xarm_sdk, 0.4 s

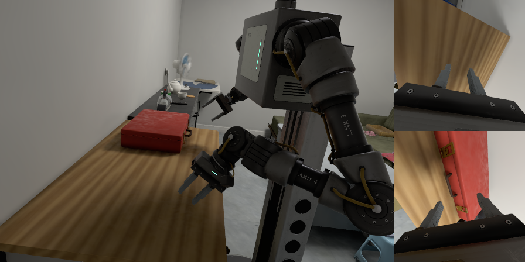R 173 -505 171, 76 -11 -64, 64 -8 77, 80. L 322 251 119, 57 -9 -82, 81 -12 57, 40. Base. Camera 398 898 520, -11 -94 -31, -99 9 10
right.set_servo_cartesian([173.2, -504.8, 171.5, 130.0, 0.3, 82.1])
right.set_gripper_position(621)
left.set_servo_cartesian([322.1, 250.7, 119.2, 145.0, -0.1, 81.3])
left.set_gripper_position(308)
base.move(0.0, 0.0, 0.0)

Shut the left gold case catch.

finish()
